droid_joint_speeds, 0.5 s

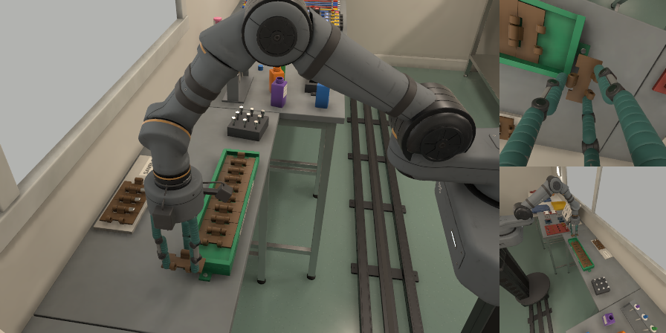R joints -4 -5 51 93 -11 42 -62, 623 82 66, 0 0 -100, -87 49 0, 50. Torso joints 848. Base. Camera 387 637 721, 14 -79 -59, -98 -18 0

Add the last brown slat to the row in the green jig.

[0.16, 0.04, -0.16, 0.45, 0.09, -0.33, -0.11, 0.65, 0.000, 0.000, 0.000, 0.000]
